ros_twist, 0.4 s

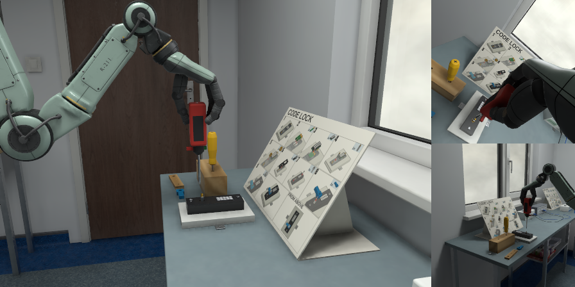R 549 -72 270, 3 0 -100, 97 -26 3, 35, tips 26 29 149, 27 84 151, 4 82 150, -16 76 146. Base. Camera 193 -800 398, 47 85 -24, 87 -49 -1

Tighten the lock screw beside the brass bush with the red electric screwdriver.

twist: {linear: {x: -0.046, y: 0.015, z: -0.054}, angular: {x: -0.01, y: 0.00, z: -0.19}}
gripper: {position: 0.020}
thumb: {thumb_x: -0.004, thumb_y: 0.000, thumb_z: 0.000}
index: {index_x: 0.000, index_y: 0.000, index_z: 0.000}
middle: {middle_x: 0.003, middle_y: 0.000, middle_z: 0.001}
ring: {ring_x: 0.000, ring_y: 0.000, ring_z: 0.000}
cmd_vel: {linear: {x: 0.000, y: 0.000}, angular: {z: 0.000}}
